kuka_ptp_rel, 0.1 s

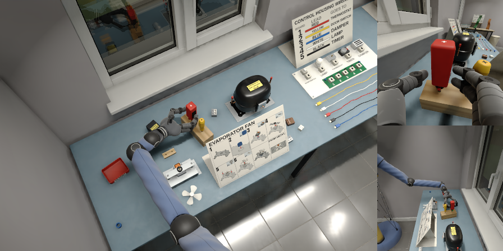R joints 31 27 53 46 74 -9 92, 367 -1120 154, -61 -70 -35, -75 66 0, 55, tips 0 -40 177, 15 38 178, -15 38 178. Torso joints 940. Base. Camera 272 -321 1642, 6 -44 -89, -100 -4 -4

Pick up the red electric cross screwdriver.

PTP_REL {A1 0.01, A2 0.07, A3 0.03, A4 -0.07, A5 -0.05, A6 0.02, A7 0.01}
GRIP(55.2)
SET_base({forward 0.1, left 0.0, turn_left 0.05})
